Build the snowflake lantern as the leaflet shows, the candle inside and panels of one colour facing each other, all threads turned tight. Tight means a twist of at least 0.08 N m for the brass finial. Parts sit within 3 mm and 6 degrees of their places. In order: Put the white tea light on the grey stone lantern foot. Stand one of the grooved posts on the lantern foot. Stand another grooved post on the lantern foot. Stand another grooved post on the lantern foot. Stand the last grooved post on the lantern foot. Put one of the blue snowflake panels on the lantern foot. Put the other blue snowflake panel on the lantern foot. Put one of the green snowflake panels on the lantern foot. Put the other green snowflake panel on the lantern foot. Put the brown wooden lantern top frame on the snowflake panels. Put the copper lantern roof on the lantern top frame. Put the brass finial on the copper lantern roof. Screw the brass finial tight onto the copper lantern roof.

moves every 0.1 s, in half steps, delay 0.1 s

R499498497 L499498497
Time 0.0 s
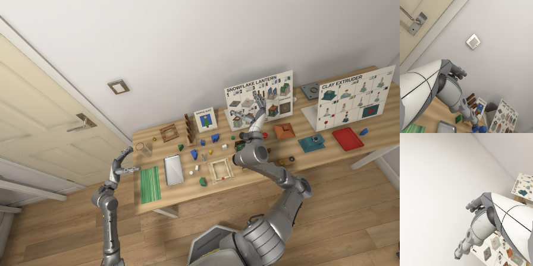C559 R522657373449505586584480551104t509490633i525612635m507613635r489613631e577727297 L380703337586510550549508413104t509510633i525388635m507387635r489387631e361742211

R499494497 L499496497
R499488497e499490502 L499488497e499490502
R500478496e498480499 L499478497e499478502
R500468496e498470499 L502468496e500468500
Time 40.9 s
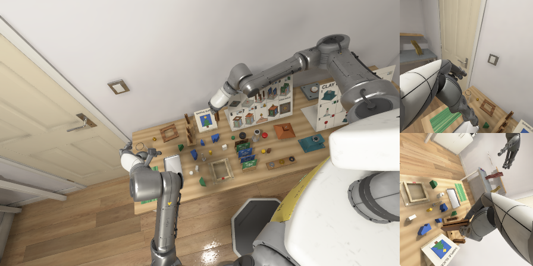C559 R491686389476593528425501434004t516536634i517564635m507548568r489546560e607628401 L421649323507572569597511478104t509510633i525388635m506387635r489387631e444679220

Rt502520493 B500492495
Rt502520493 B499484490
Rt502520493 B498475484
R509500504499500502500t502520493 B497467478
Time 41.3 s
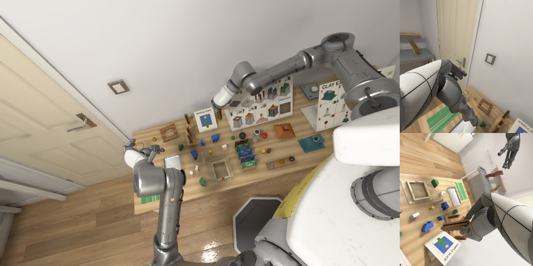C559 R496686392477593529423501436004t516536634i517564635m507548568r489546560e612628403 L425650328509572569597511476104t509510633i525388635m506387635r489387631e446679223

Rt502520493 B496459473
Rt502520493 B495452469
R504498500t502520493 B494446466
Rt501520493 B494441462
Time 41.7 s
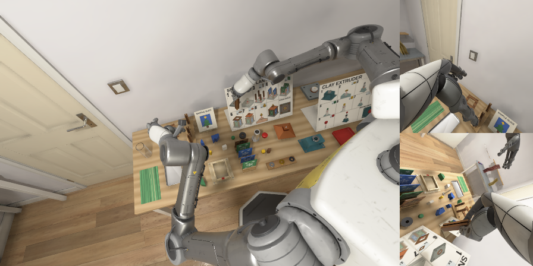C559 R524686409479593531418501443004t516536634i517564635m507548568r489546560e637628409 L447649351514572568594511468104t509510633i525388635m506387635r489387631e457679243

Rt501520493 B493437459
Rt501520493 B493433456
Rt501520493 B492431455
Rt501520493 B492430454
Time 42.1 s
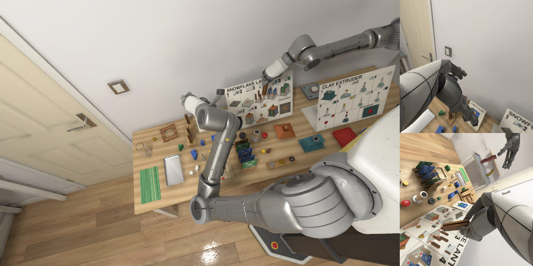C559 R566686430483593533412501453004t516536634i517564635m507548568r489546560e677628415 L483649381522572565590511457104t509510633i525388635m507387635r489387631e478679272

Rt501520493 B492430454
Rt501520493 B493431455
Rt501520493 B493433456
Rt501520493 B493437459
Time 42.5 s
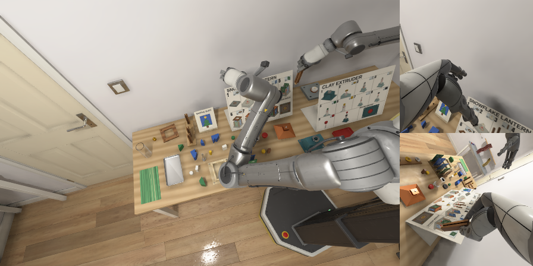C559 R615686446487593535406500465004t516536634i517564635m507548568r489546560e722628416 L526649409531572562583511445104t509510633i525388635m507387635r489387631e506679301

Rt501520493 B494441462
Rt501520493 B494446465
Rt501520493 B495452469
Rt501520493 B496459473
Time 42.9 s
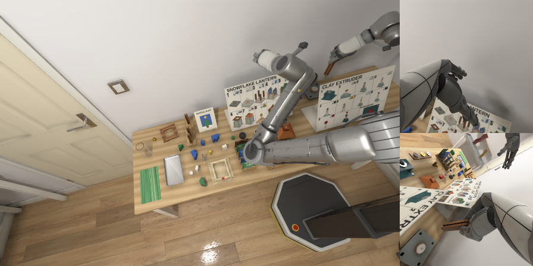C559 R656686454491593536403500476004t516536634i517564635m507548568r489546560e761628412 L564649427537572558576511437104t509510633i525388635m507387635r489387631e533679323

Rt501520493 B497467478
Rt501520493 B498476484
Rt501520493 B499484490
Rt501520493 B500492495
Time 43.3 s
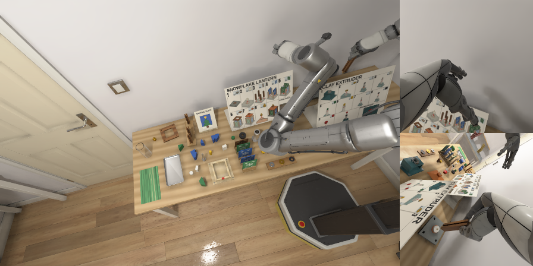C559 R678686456493593536402500482004t516536634i517564635m507548568r489546560e782628408 L584649435541573556573511432104t509510633i525388635m507387635r489387631e549679333

Rt501520493
Rt501520493
Rt501520493
Rt501520493
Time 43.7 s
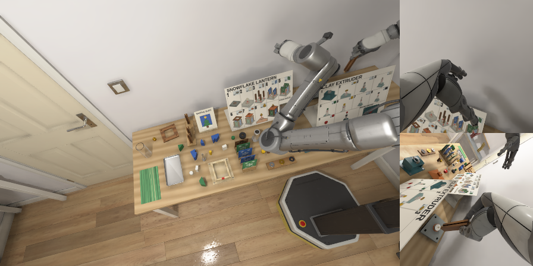C559 R679686456494593536402500482004t516536634i517564635m507548568r489546560e785628407 L585649436541572555572511432104t509510633i525388635m506387635r489387631e552679335

Rt501520493
Rt501520493
Rt501520493
Rt501520493
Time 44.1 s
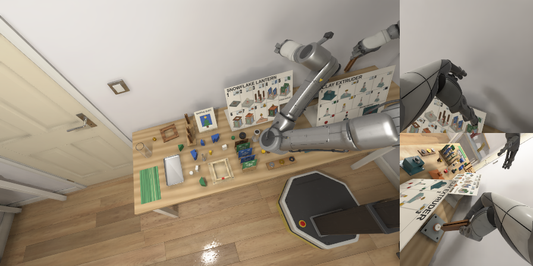C559 R680686456494593536402500482004t516536634i517564635m507548568r489546560e786628407 L586649436541572555572511432104t509510633i525388635m506387635r489387631e552679335

Rt501520493
Rt501520493
R498506504t501520493
R494524517t501520493
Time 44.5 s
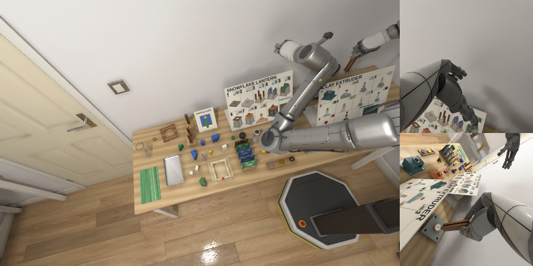C559 R679686456494593537402500482004t516536634i517564635m507548568r489546560e785628407 L585649436541572555572511432104t509510633i525388635m507387635r489387631e552679335

R487544534t501520493
R481564551t501520493
R478578561501498503500t501520493
R477582564t501520493
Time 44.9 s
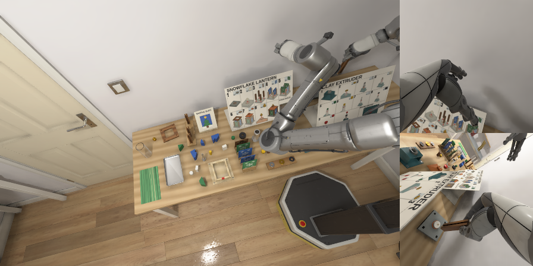C559 R676698465494593536402500482004t516536634i517564635m507548568r489546560e780633410 L585649436541572555572511432104t509510633i525388635m507387635r489387631e552679335

R479582563t501520493
R480584562502500501500t501520493
R481588555t501520493
R484590541502500501500t501520493
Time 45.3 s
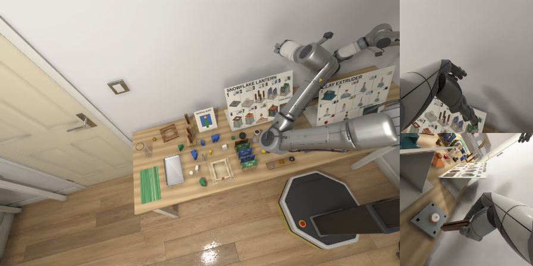C559 R671718481492593535402499481004t516536634i517564635m507548568r489546560e763644416 L585649436541572555572511432104t509510633i525388635m507387635r489387631e552679335

R491586527t501520493
R496568512502500501500t501520493
R500546500t501520493
R502520496t501520493
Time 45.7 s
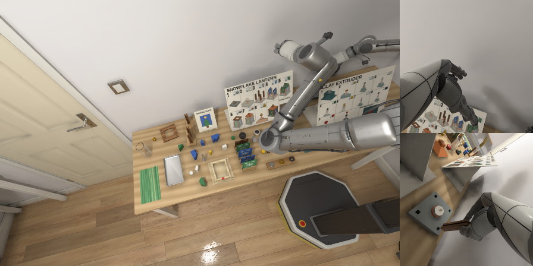C559 R670734485491593536402498481004t516536634i517564635m507548568r489546560e754652415 L585649436541572555572511432104t509510633i525388635m507387635r489387631e552679335

Rt501520493
Rt501520493
Rt501520493
Rt501520493
Rt501520493
R499498497t501520493
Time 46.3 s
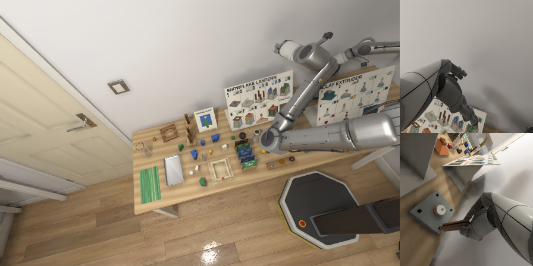C559 R670735484491593536402498481004t516536634i517564635m507548568r489546560e753652415 L585649436541572555572511432104t509510633i525388635m506387635r489387631e552679335

Rt501520493
Rt501520493i504480492
R501496498t501520493
Rt501520493
R501498498t501520493i502480492
R501504498502500501500t501520493
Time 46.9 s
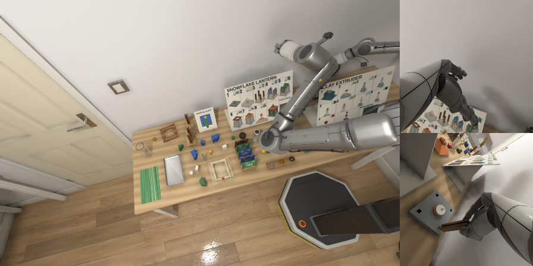C559 R670734485491593536402498481004t516536634i519564635m507548568r489546560e753652415 L585649436541572555572511432104t509510633i525388635m506387635r489387631e552679335

R503512499501502503500t502520493
R504516497t501520493
R502516496t502520493
R500516496t502520493
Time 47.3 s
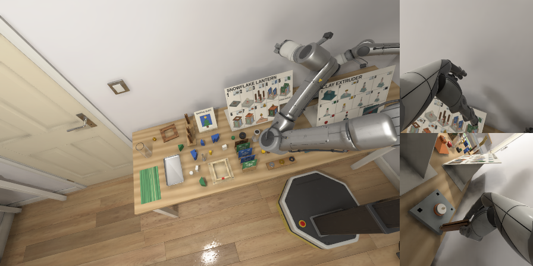C559 R670737485491593536402497482004t516536634i518564635m507548568r489546560e753654414 L585649436541572555572511432104t509510633i525388635m507387635r489387631e552679335

R502520496t502520493
R501514498t502520493
Rt502520493
Rt502520493
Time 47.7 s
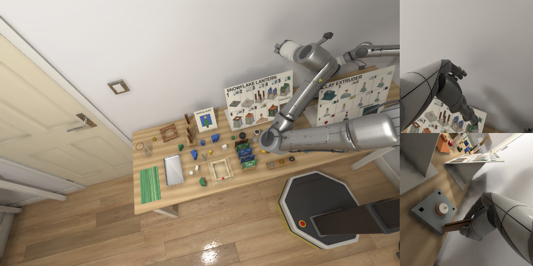C559 R670740485490593536402497482004t516536634i518564635m507548568r489546560e751656414 L585649436541572555572511432104t509510633i525388635m506387635r489387631e552679335

Rt502520493
Rt502520493
R502494496t502520493
R502484496t502520493e503486508
R502474496t502520493
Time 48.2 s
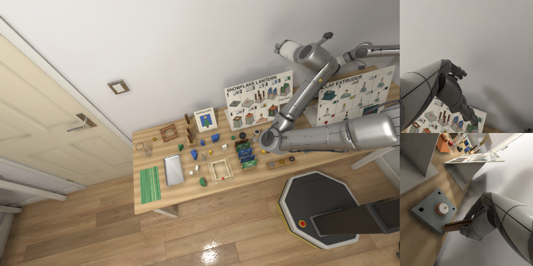C559 R670739485491593536402497482003t516536634i518564635m507548568r489546560e751656414 L585649436541572555572511432104t509510633i525388635m506387635r489387631e552679335

R502470496t502520493
R502480496t502520493
Rt502519493
Rt502519493
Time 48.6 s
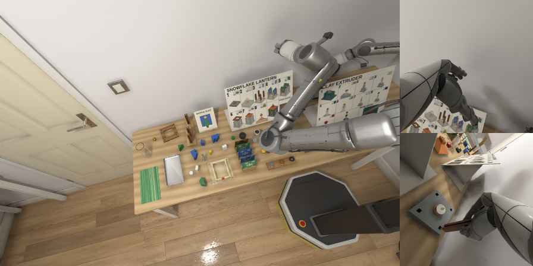C559 R670735485491593537402497482003t516537634i518564635m507548568r489546560e754652415 L585649436541572555572511432104t509510633i525388635m506387635r489387631e552679335

Rt502519493
Rt502519493
R500500496501502503500t502519493
R500502496501504507500t502518494
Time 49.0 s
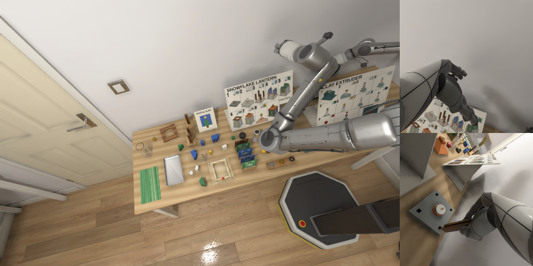C559 R670735485490593536402497482002t516537633i518564635m507548568r489546560e754652415 L585649436541572555572511432104t509510633i525388635m507387635r489387631e552679335

R502504496501504507500t502518494
R501506498500502504500t502518494
R499504497501502503500t502519494
Rt502519493
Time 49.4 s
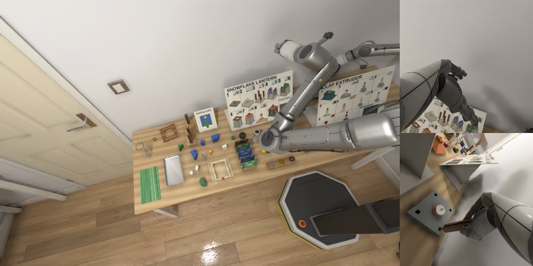C559 R670737485488592537402493484002t516537634i518563635m507548568r489546560e754654414 L585649436541572555572511432104t509510633i525388635m507387635r489387631e552679335

Rt502519493
Rt502518493
hold
R502504496
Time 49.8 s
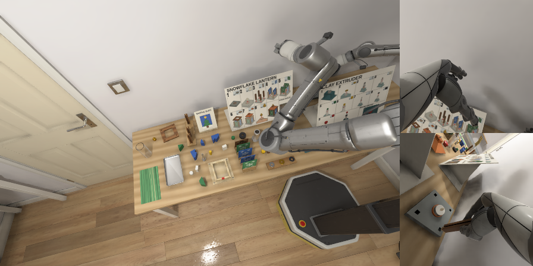C559 R670737485487592537401493485001t517538633i518563635m507548568r489546560e754655413 L585649436541572555572511432104t509510633i525388635m507387635r489387631e552679335

R502510496
R500508496
R499502497
hold
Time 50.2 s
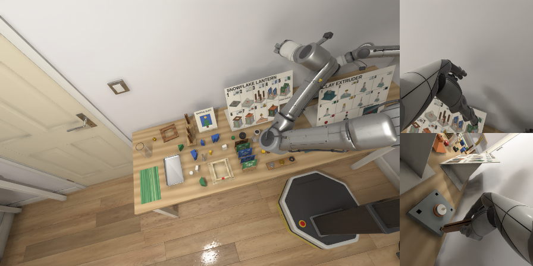C559 R670739485487592537401493485001t517538633i518563635m507548568r489546560e754656413 L585649436541572555572511432104t509510633i525388635m507387635r489387631e552679335

hold
R501504498499498502500
R501510498498498504500
R501508498
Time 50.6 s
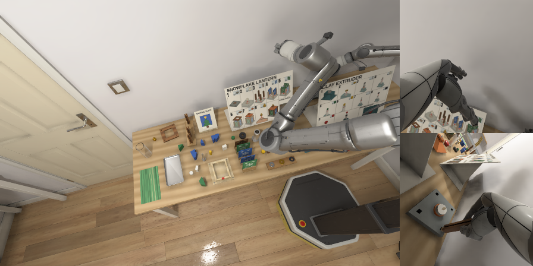C559 R670740485486592537402492484001t517538633i518563635m507548568r489546560e753656413 L585649436541572555572511432104t509510633i525388635m507387635r489387631e552679335

hold
hold
hold
Rt501509497i501490497
Rt500501500i500499500
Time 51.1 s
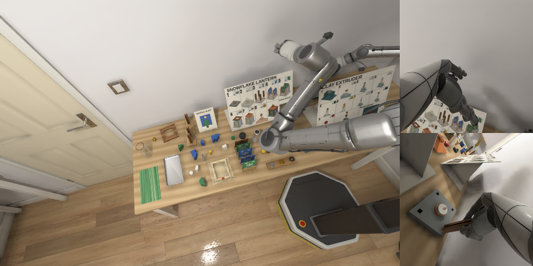C559 R670740485486592536402491484002t516537633i518563635m507548568r489546560e752657412 L585649436541572555572511432104t509510633i525388635m506387635r489387631e552679335

Rt500501500i500501500
Rt500500499
Rt500501499i500500499
Rt500500499i500500499
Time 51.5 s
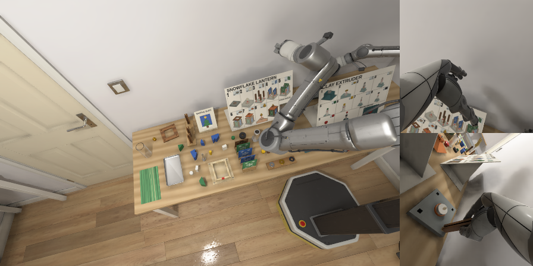C559 R670740485486592536402491484006t516535633i517566635m507548568r489546560e752657412 L585649436541572555572511432104t509510633i525388635m507387635r489387631e552679335

Rt500496500i500504500m500500501r500500501
Rt499493500i499507500m500500502r500498505
Rt499493501i499507500m500499508r500499506
Rt499496501i499504500m500500506r500499506
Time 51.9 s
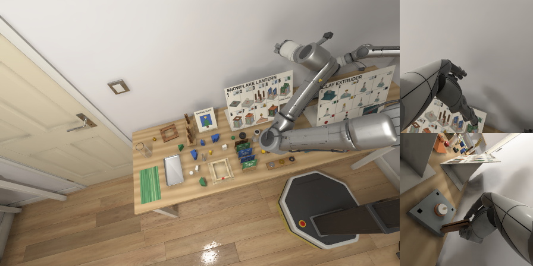C559 R670740485486592536402491484015t515529633i517573635m507548571r489545564e752657412 L585649436541572555572511432104t509510633i525388635m506387635r489387631e552679335

Rm500500507r500499506
Rm499501504r500499505
hold
Rm500500502
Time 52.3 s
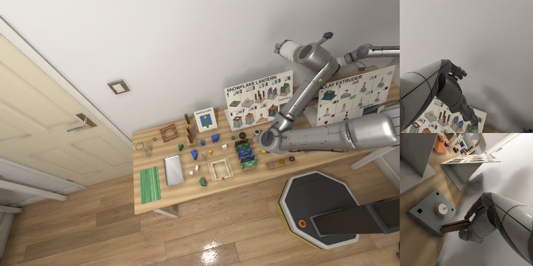C559 R670740485486592536402491484018t515527634i516574635m506548578r489544571e752657412 L585649436541572555572511432104t509510633i525388635m506387635r489387631e552679335

hold
R501484494m500500502
R504462488m500500502
R506438483
R509422473
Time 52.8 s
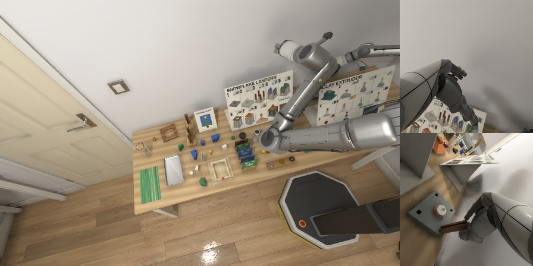C559 R670737484486592536402491484017t515527634i516574635m507548580r489544571e755655413 L585649436541572555572511432104t509510633i525388635m507387635r489387631e552679335

R510412462e555452501
R510406454e557450497
R511404447e558454491
R512404445
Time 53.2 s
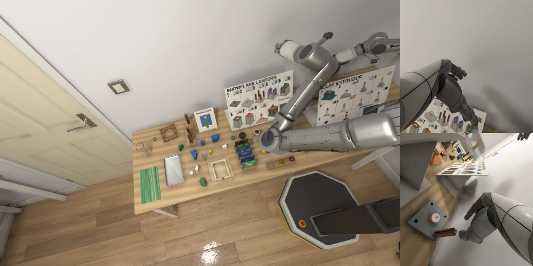C559 R672719477486592537402491484017t515527634i516574635m507547580r489544571e767646412 L585649436541572555572511432104t509510633i525388635m507387635r489387631e552679335

R511406447
R510408449
R509422455
R506440465
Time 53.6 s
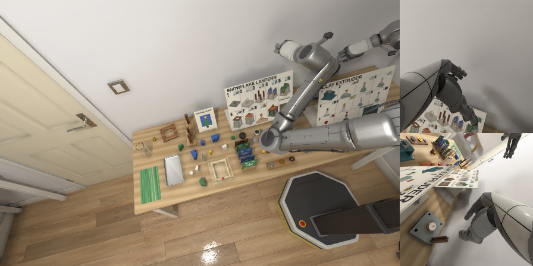C559 R674697465486592537402491484017t515527634i516574635m507547580r489544571e781635408 L585649436541572555572511432104t509510633i525388635m506387635r489387631e552679335

R504462479
R500482491
hold
hold
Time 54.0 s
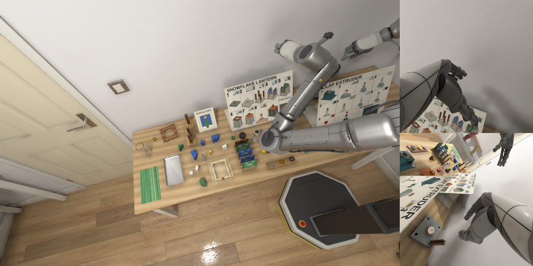C559 R675690462486592537402491484017t515527634i516574635m507547580r489544571e783633408 L585649436541572555572511432104t509510633i525388635m506387635r489387631e552679335

hold
B500502502
B500509507
B500519515
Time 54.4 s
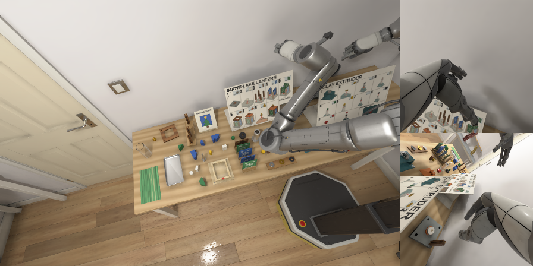C559 R675691462485592536402491484017t515527634i516574635m507547580r489544571e782633408 L585649436541572556572511432104t509510633i525388635m507387635r489387631e551679335

B500529523
B500539531
B500548538
B499555544
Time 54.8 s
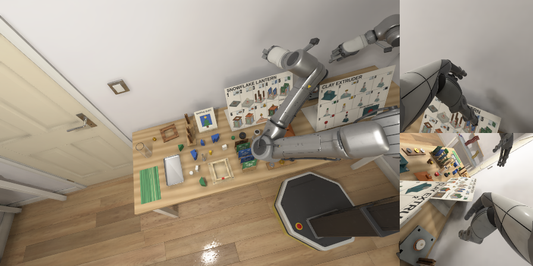C559 R648691458482592535403491476017t515527634i516574635m507547580r489544571e755633414 L561649425536573558578511438104t509510633i525388635m507387635r489387631e532679319

R500498496 B498560548
B498564552
B498567554
B498569556
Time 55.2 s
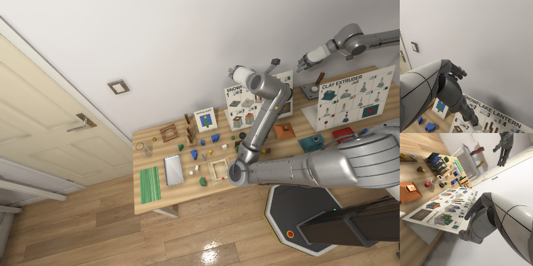C559 R600691445478592532408491462017t515527634i516574635m507547580r489544571e711633417 L519649400528572563586511450104t509510633i525388635m507387635r489387631e505679290

B498570556
B498568554
B498564552
B498559548
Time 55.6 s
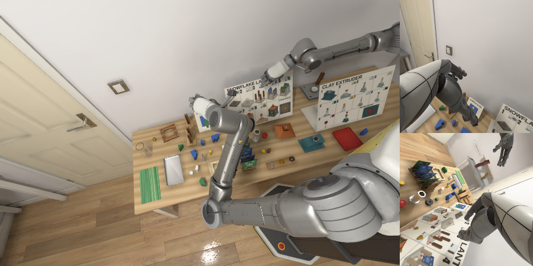C559 R555691426474592528414491449017t515527634i516574635m507547580r489544571e675633415 L481649370518572567592511462104t509510633i525388635m506387635r489387631e486679264

B499553543
B500545536
B500537530
B500528522
